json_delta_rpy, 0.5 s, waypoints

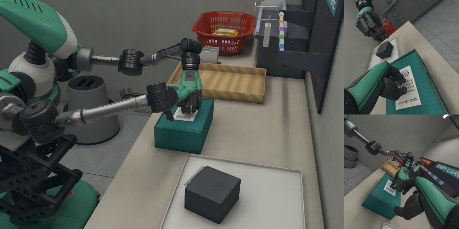R 682 -142 968, 2 42 -91, 4 90 42, 40, tips 15 19 124, 23 74 125, 6 74 125, -10 40 66, -22 39 59. L 683 33 879, 1 0 -100, -17 99 0, 8, tips 12 -34 124, 21 -57 125, 4 -58 125, -12 -58 122, -27 -60 109. Base. Camera 915 -1107 1521, -21 84 -50, 97 24 0

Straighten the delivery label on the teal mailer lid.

{"right": {"position": {"x": 2.5, "y": -0.8, "z": -2.4}, "rotation": {"roll": 0.0, "pitch": 0.2, "yaw": 0.0}, "thumb": {"thumb_x": 0.2, "thumb_y": -0.3, "thumb_z": -0.1}, "index": {"index_x": 0.0, "index_y": 0.4, "index_z": 0.0}, "middle": {"middle_x": -0.1, "middle_y": -0.5, "middle_z": 0.0}, "ring": {"ring_x": -0.1, "ring_y": -0.7, "ring_z": -0.1}, "little": {"little_x": 0.2, "little_y": -0.1, "little_z": 0.1}}, "left": {"position": {"x": 1.2, "y": -39.0, "z": -5.9}, "rotation": {"roll": 0.2, "pitch": 0.3, "yaw": 0.0}, "grip": 0.04, "thumb": {"thumb_x": 3.3, "thumb_y": -4.0, "thumb_z": 0.1}, "index": {"index_x": 0.0, "index_y": -0.2, "index_z": -0.1}, "middle": {"middle_x": 0.5, "middle_y": 0.1, "middle_z": 0.0}, "ring": {"ring_x": 0.0, "ring_y": 0.1, "ring_z": 0.0}, "little": {"little_x": -0.1, "little_y": 0.1, "little_z": 0.0}}, "base": {"forward": 0.1, "left": -0.1, "turn_left": 0.0}}
